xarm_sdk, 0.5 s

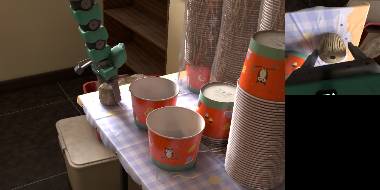R 549 50 41, 23 2 -97, -10 100 0, 96. Camera 70 -1040 689, 43 76 -49, 88 -48 2
arm.set_servo_cartesian([548.8, 49.6, 40.9, -179.7, 13.1, -174.5])
arm.set_gripper_position(739)

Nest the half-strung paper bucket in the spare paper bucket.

arm.set_servo_cartesian([530.7, 41.5, 140.6, -180.0, 17.5, -182.6])
arm.set_gripper_position(668)
